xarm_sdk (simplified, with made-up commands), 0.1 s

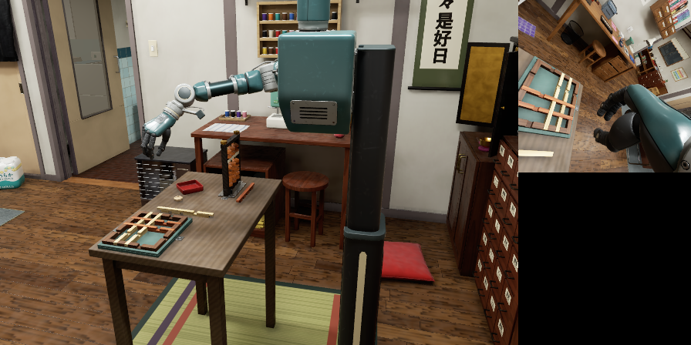R 603 -207 1001, 29 1 -96, 35 93 11, 21, tips 15 29 124, 24 65 126, 7 65 125, -9 40 66, -21 39 60. Base. Camera -80 1033 1440, 23 -91 -35, -97 -24 -2
arm.set_servo_cartesian([603.0, -206.5, 1000.8, 173.4, 15.4, 157.7])
arm.set_gripper_position(183)
arm.move_thumb(15.3, 29.2, 124.1)
arm.move_index(23.8, 64.7, 125.7)
arm.move_middle(6.5, 65.0, 125.0)
arm.move_ring(-9.5, 40.3, 65.6)
arm.move_little(-21.1, 38.6, 59.8)
base.move(0.0, 0.0, 0.0)

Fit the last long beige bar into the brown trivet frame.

arm.set_servo_cartesian([602.6, -206.2, 1001.1, 173.4, 15.4, 157.7])
arm.set_gripper_position(185)
arm.move_thumb(15.4, 29.0, 124.1)
arm.move_index(23.8, 64.8, 125.6)
arm.move_middle(6.5, 65.1, 125.0)
arm.move_little(-20.9, 38.6, 60.0)
base.move(0.6, 50.8, -6.7)
